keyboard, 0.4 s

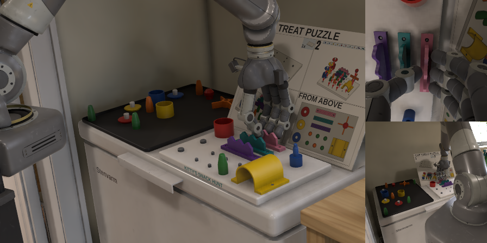R 143 529 1342, 0 100 0, 81 0 59, 11, tips 0 -18 176, 30 16 179, 0 16 178, -30 16 179. Base. Camera 591, -3 35 94, 100 9 0

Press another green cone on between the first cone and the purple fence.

> a34 r29 w39 k2 l2 z15 thumb 0 -8 0 index 0 8 0 middle 0 8 0 ring 0 8 0
